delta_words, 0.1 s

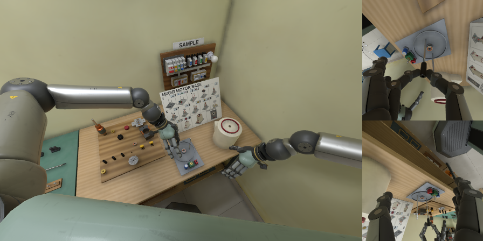R 244 623 243, -44 88 17, -36 -1 -93, 126, tips 0 -75 145, 23 74 147, 0 74 147, -23 74 146. L -20 589 331, 43 90 -8, 10 4 99, 8, tips 0 15 144, 23 -79 145, 0 -11 146, -23 -78 145. Base. Head 7 51. Camera 1570, 0 78 63, 100 0 0

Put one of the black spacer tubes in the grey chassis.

R right 0t500500500i500500500m500501500r500499500 L down 11 close 8t500490496i500500500m500514494r500500500 B500500500
